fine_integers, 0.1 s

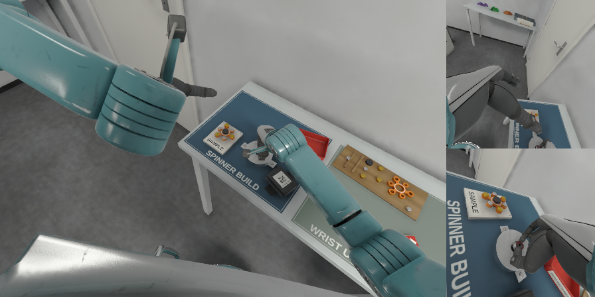R 517 -37 27, -1 5 -100, 99 15 0, 8, tips 18 30 107, 18 62 109, 6 45 63. L 420 143 336, 72 -36 -59, -23 -93 29, 96, tips 15 12 123, 21 -106 124, 4 -106 125. Base. Camera 114 13 626, 54 10 -83, 18 -98 0
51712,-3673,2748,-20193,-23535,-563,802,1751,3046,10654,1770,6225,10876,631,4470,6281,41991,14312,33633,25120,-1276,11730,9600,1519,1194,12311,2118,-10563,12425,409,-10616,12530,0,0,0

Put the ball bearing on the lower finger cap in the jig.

51710,-3626,2677,-20193,-23541,-573,0,1753,3363,10441,1884,5584,10587,629,4472,6271,41990,14303,33633,25120,-1277,11730,9600,1519,1194,12311,2117,-10562,12425,409,-10616,12531,-7,-10,-1
